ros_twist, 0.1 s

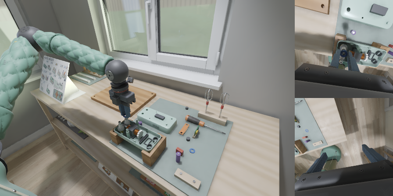R 564 -478 317, 0 0 -100, 0 -100 0, 110. L 556 106 143, 0 0 -100, 10 -100 0, 23. Base. Camera 263 -335 553, 60 59 -54, 67 -74 -7

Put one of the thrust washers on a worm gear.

right_twist: {linear: {x: 0.000, y: 0.000, z: 0.000}, angular: {x: 0.00, y: 0.00, z: 0.00}}
right_gripper: {position: 0.110}
left_twist: {linear: {x: 0.002, y: 0.002, z: -0.021}, angular: {x: 0.00, y: 0.00, z: 0.00}}
left_gripper: {position: 0.000}
cmd_vel: {linear: {x: 0.000, y: 0.000}, angular: {z: 0.00}}
